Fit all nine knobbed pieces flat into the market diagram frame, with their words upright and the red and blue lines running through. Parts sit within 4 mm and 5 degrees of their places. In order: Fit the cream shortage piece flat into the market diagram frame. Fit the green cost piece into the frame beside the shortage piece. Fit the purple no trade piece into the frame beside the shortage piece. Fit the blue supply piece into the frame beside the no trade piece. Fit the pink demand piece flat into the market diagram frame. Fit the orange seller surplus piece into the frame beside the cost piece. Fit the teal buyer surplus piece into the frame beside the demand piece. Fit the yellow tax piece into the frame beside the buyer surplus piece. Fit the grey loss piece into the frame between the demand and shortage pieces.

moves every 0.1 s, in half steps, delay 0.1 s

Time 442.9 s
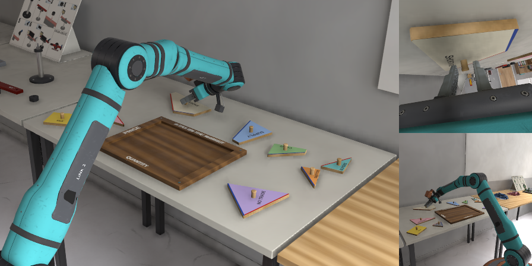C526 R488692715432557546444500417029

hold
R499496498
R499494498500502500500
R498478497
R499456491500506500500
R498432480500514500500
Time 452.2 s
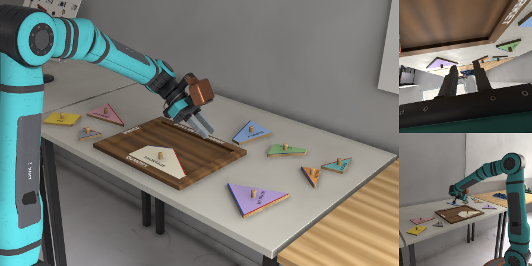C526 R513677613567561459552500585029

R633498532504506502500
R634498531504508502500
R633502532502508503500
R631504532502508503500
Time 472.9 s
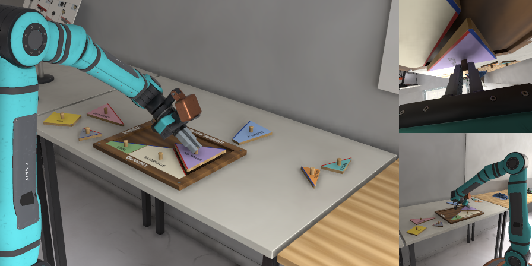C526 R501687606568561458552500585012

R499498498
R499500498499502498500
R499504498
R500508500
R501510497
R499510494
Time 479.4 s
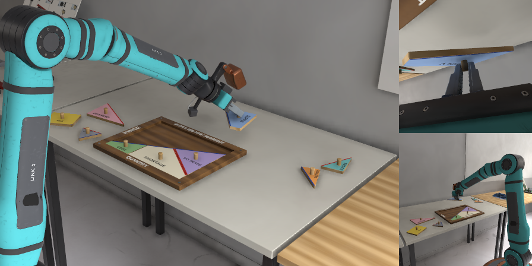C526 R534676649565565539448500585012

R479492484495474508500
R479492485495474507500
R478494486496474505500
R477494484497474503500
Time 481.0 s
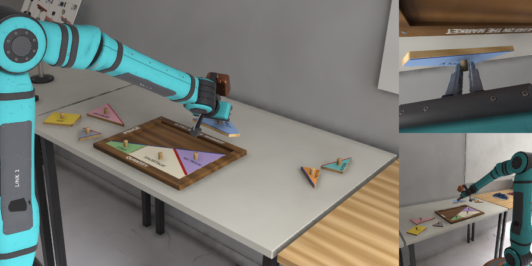C526 R517676637524562575405500531012

R463500473504454499500
R462504474502454500500
R462510473500454500500
R464518473500456502500
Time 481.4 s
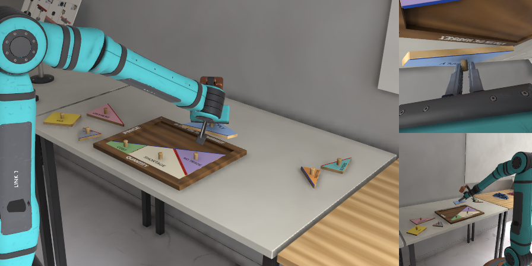C526 R510677633504559581400501504012

R468528476500460502500
R473536480500468502500
R480542485498476500500
R487536492498484500500
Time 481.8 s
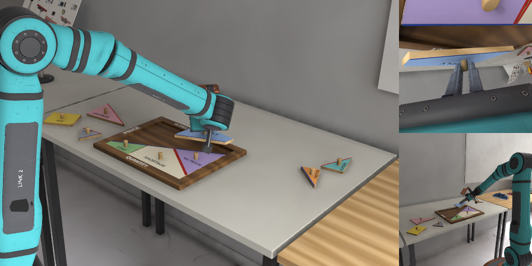C526 R505682629485559579402500482012

R493526494
R497516497
hold
hold
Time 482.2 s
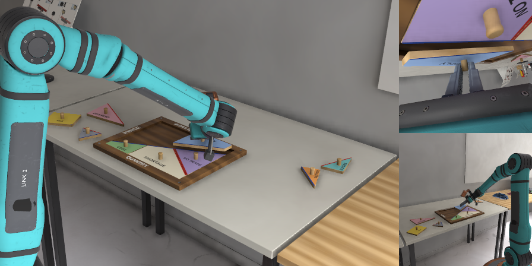C526 R504687628481559578403500477012

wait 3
R498496500
hold
hold
R498498500502500500500
R498502500
R498506500
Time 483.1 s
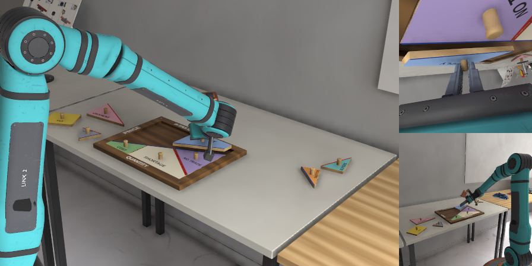C526 R504687628481559578403500477012

R498508500502500500500
R498510500
R502510499
R505508495
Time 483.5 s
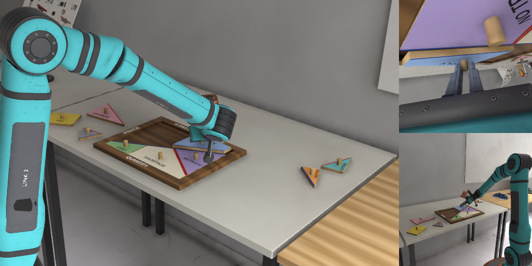C526 R504689628481558579403500477012

R510506494
R510504494
R509502496
R505502497
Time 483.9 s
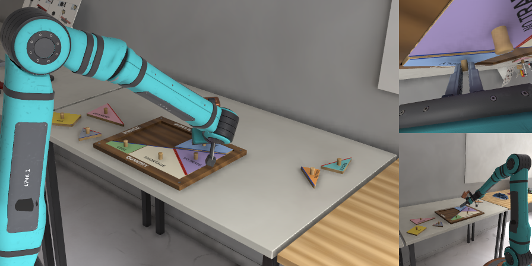C526 R506690628481558579403500477012

R502502499500500500518
hold
hold
hold
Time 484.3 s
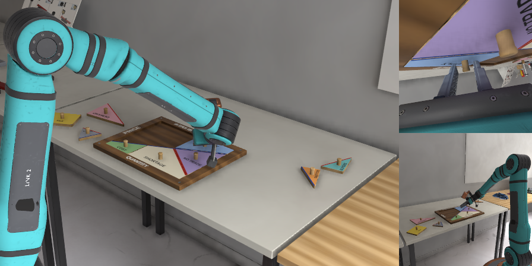C526 R506691628481558579403500477030

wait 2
R496478501500498500500
R488458505500496500500
R471434520500490498500
R450428535500482498500
R423440556500472500500
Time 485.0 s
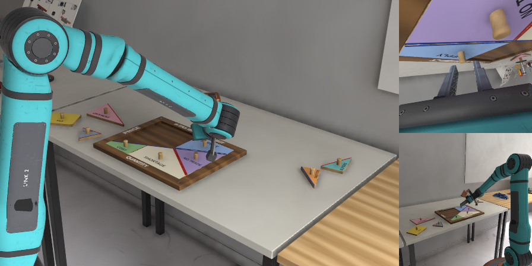C526 R505685629479558578403500474030

R402464569500464500500
R392484579500460500500
R387494581500458500500
R385496580500458500500
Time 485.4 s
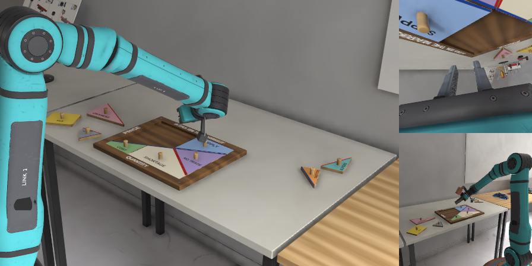C526 R489678640465559573410501456030

R386498580501458503500
R386498579501458503500
R389498579500458503500
R389498579500458500500
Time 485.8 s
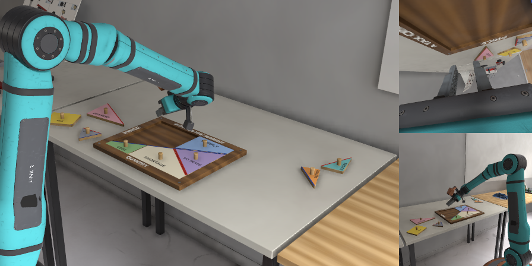C526 R470678655448559561424500435030

R387498580501458501500
R387498578501458501500
R389498579501458502500
R390500577501458502500
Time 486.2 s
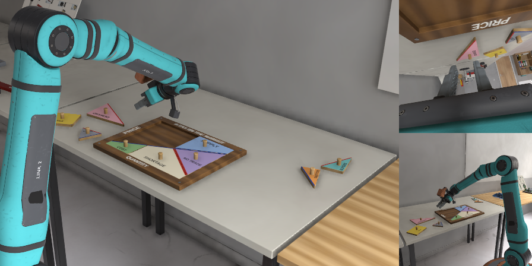C526 R450678669434559546443500418030

R392502576500460500500
R402508567501464502500
R417510559501468502500
R437516543501476502500
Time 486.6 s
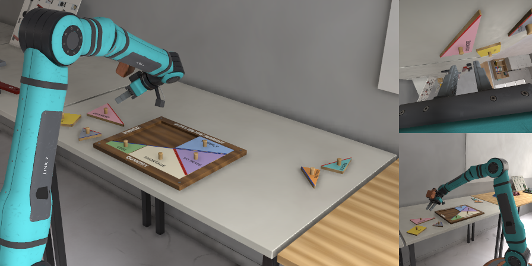C526 R431678682425560529464500407030

R454518532501482502500
R472516517
R486512508
R494504501502498500500
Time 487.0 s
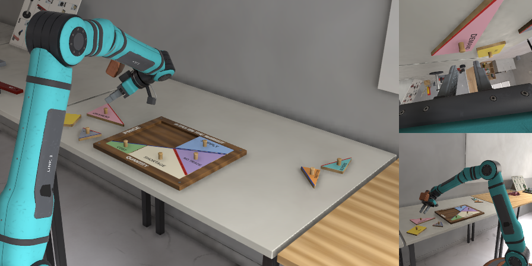C526 R422682689422559519476500403030

hold
hold
R500498498500500500500
hold
R498500499
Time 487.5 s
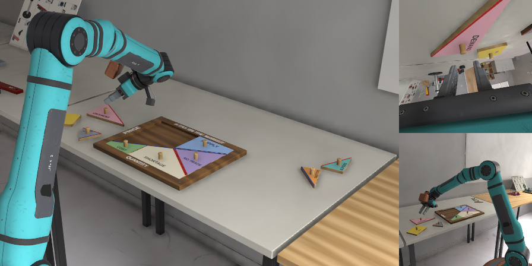C526 R421683690422559519477500403030

R488510501
R478524503
R478536503
R484540502
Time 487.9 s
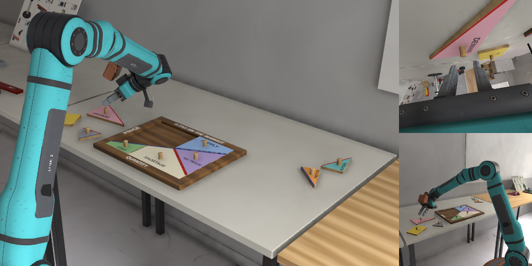C526 R419686690422559519477500403030

R491532498
R496522499
R500512498
hold
